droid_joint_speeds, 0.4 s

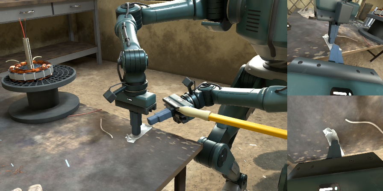R joints 83 47 -99 91 85 -77 45, 491 -252 13, 0 -1 -100, 1 -100 1, 0. L joints 53 -13 -106 78 -26 -72 99, 430 -239 23, 87 -44 -20, -45 -89 -1, 0. Torso joints 129. Camera 1075 221 432, -74 -56 -38, -60 80 -2

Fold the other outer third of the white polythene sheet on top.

[0.00, 0.00, 0.00, 0.00, 0.00, 0.00, 0.00, 1.00, 0.12, 0.29, 0.04, 0.76, 0.38, -0.17, -0.33, 1.00, -0.003]
